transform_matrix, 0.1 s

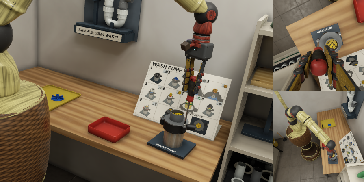R 454 -562 295, 0 0 -100, 44 90 0, 30. Base. Camera -635 -738 666, 88 32 -36, 38 -92 11
matrix: -0.897 0.441 -0.003 0.454 0.441 0.897 0.003 -0.562 0.004 0.001 -1.000 0.295; gripper: 0.030
base: 0.000 0.000 0.000

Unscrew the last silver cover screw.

matrix: -0.996 -0.084 -0.005 0.453 -0.084 0.996 0.002 -0.561 0.005 0.002 -1.000 0.292; gripper: 0.021
